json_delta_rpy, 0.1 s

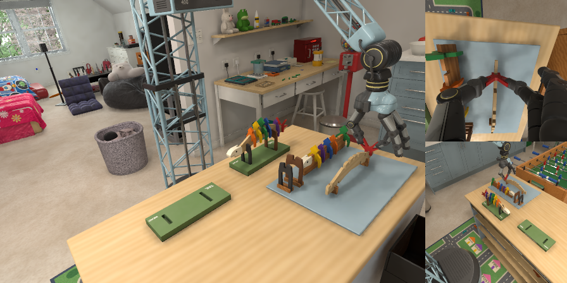R 913 105 96, 5 0 -100, 100 -1 5, 34, tips 0 -29 175, 30 95 176, 0 28 177, -30 95 176. Camera 1201 -792 542, -71 55 -44, 65 75 -10

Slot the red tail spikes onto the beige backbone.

{"arm": {"position": {"x": 0.3, "y": -0.3, "z": -4.0}, "grip": 0.12}}
